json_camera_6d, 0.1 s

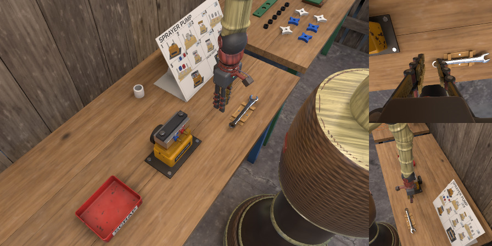R 142 -75 1018, 1 60 80, 66 -60 44, 27. Camera 902, 0 -60 -80
{"arm": {"position": [0.142, -0.075, 1.018], "rotation": [-0.747, -0.529, 0.403, 0.665, -0.601, 0.443], "gripper": 0.027}}

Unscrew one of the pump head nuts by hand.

{"arm": {"position": [0.113, -0.075, 0.989], "rotation": [-0.389, -0.738, 0.552, 0.921, -0.305, 0.242], "gripper": 0.027}}
